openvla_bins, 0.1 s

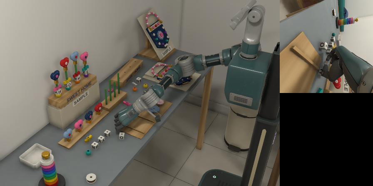R -104 164 1749, -51 40 76, -61 45 -65, 7, tips 18 30 106, 18 61 107, 6 44 69, -10 40 61, -21 40 55. Base. Camera 1155, 0 -82 -57

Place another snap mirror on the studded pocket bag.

128 127 127 128 128 128 9 128 128 128 128 128 128 128 128 128 128 128 128 128 129 128 128 128 128
